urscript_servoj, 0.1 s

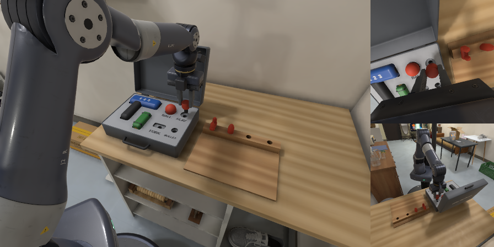R joints -34 46 59 0 75 -6, 524 311 119, 0 0 -100, 64 -77 0, 30. Torso joints 387. Camera 279 -179 517, 32 66 -67, 89 -46 -3
servoj([-0.5874, 0.7992, 1.0302, 0.0055, 1.3126, -0.1088])
rq_move(185)
set_torso([0.387])

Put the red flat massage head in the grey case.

servoj([-0.5952, 0.8049, 1.0418, 0.0097, 1.2954, -0.1020])
rq_move(255)
